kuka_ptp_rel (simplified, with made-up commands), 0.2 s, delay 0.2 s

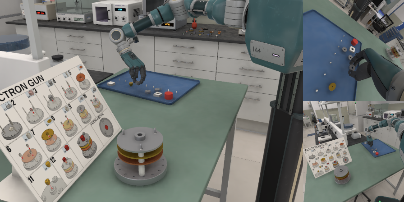R joints 92 89 -118 71 125 -92 -138, 303 -537 55, 0 0 -100, -39 92 0, 16, tips 15 31 124, 24 61 125, 6 63 125, -10 41 57, -22 41 52. Torso joints 750. Base. Camera 805 635 523, -40 -82 -41, -90 44 -1

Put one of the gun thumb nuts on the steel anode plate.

PTP_REL {A1 2.27, A2 1.71, A3 4.47, A4 4.88, A5 -0.36, A6 -2.86, A7 7.48}
GRIP(1.3)
